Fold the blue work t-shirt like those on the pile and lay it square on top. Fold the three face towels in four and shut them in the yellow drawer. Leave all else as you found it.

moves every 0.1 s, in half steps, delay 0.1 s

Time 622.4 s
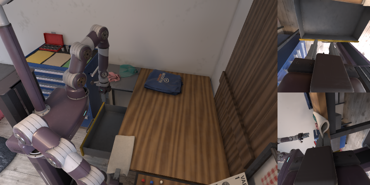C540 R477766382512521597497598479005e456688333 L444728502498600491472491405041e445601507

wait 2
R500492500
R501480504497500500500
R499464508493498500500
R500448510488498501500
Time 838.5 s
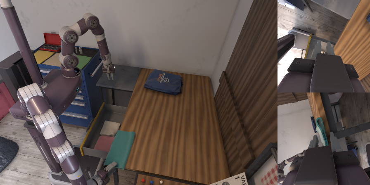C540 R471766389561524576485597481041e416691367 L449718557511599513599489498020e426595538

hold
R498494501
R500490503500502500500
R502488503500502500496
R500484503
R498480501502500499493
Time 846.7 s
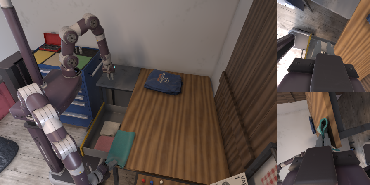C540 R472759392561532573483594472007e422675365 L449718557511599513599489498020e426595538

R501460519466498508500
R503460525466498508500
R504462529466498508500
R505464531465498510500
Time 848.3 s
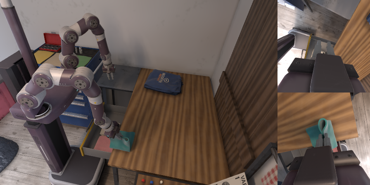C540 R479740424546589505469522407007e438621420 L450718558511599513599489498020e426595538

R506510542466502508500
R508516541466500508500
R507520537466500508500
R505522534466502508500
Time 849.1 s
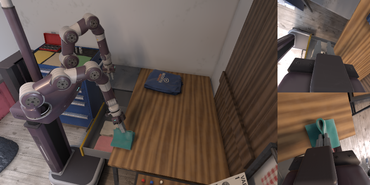C540 R483748442536584460469470410007e440635454 L450718558511599513599489498020e426595537

R500536517466500508500
R499536513468500506500
R498530507472500506500
R497524502478498504500
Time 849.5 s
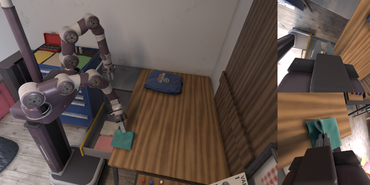C540 R484756447531573439472446421007e437655463 L450718558511599513599489498020e426595537

R497516500487498502500
R499510498491500501500
hold
R498500497
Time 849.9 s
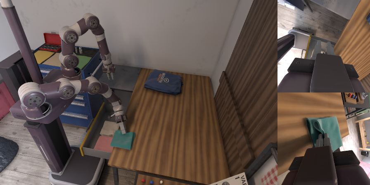C540 R484760447529566430473436428007e434667464 L450718558511599513599489498020e426595537

hold
hold
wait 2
R499498498
R500498497
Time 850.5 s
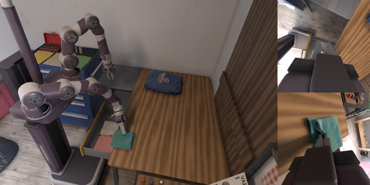C540 R484761447529565430473435429007e433668464 L450718558511599513599489498020e426595537

hold
hold
hold
R498498501
R500498503
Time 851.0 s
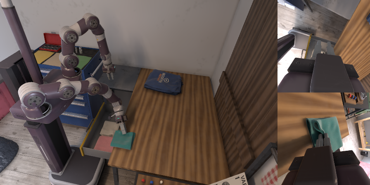C540 R484761447529565430473435429007e434668464 L450718558511599513599489498020e426595537

R502498506
R503498510
R501498509
R501498504
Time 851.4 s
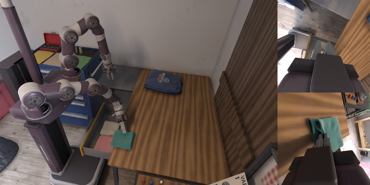C540 R485761449529565430473435429007e433669464 L450718558511599513599489498020e426595537

R498498501
hold
hold
R498498497500500500496
R496496495500500500513
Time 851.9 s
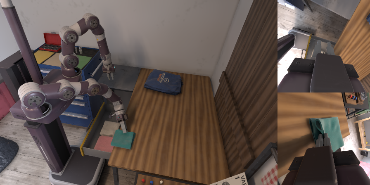C540 R485761449529565430473435429007e433670464 L450718558511599513599489498020e426595537

R495494494
R495492494
R496494498
R494496502
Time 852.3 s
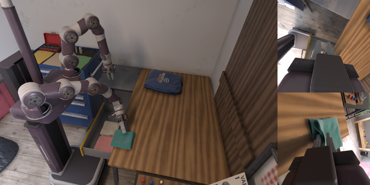C540 R485760449529565430474435428020e433668464 L450718558511599513599489498020e426595537

R493496508
R492496513
R491494519
R488494521
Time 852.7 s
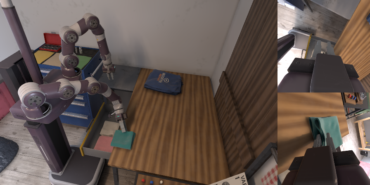C540 R484759451529565430473435429020e432668465 L450718558511599513599489498020e426595537

R488494521
R489494518
R492496513
R495496506
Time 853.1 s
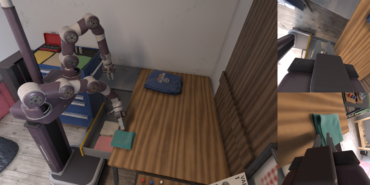C540 R482758456529565430473435429020e430668468 L450718558511599513599489498020e426595537

R497498502
hold
hold
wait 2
R496498495 B500501500
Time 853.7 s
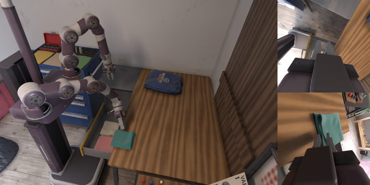C540 R481758457529565430473435429020e430669468 L450718558511599513599489498020e426595537

R497498492 B500503500
R499498491 B499504500
R499498491 B499505500
R498498487 B499506500
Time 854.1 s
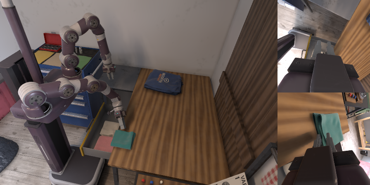C540 R481758456529565430473435429020e430668469 L450718559511599513599489498020e426595539

R497498482 B499507500
R497498480 B498508500
R497498480 B498509500
R497498480 B498510500
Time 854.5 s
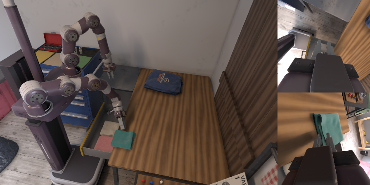C540 R481758456529565430474435429020e432666471 L450718562511599513599489498020e426595542

R499496478 B498511500
R497498475 B498512500
R496498471 B498513500
R497496472 B498514500
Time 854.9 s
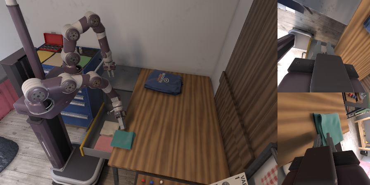C540 R481758456529565430474435429020e434663474 L450718567511599513599489498020e426595547

R497498472 B497514500
R498498470 B497515500
R495498466 B497515500
R498498467 B498515500
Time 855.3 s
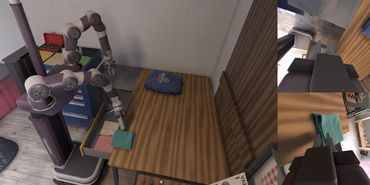C540 R481758456529565430474435428020e436661478 L450718574511599513599489498020e426595553

R498498467 B498516500
R498498467 B497517500
R497498465 B497516500
R495498466 B497516500
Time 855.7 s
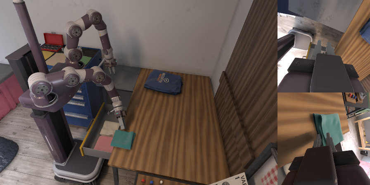C540 R482758456529565430474435428020e439658482 L450718581511599513599489498020e427595560

R497498465 B497517500
R498496467 B497517500
R498498467 B497516500
R496500468 B497515500
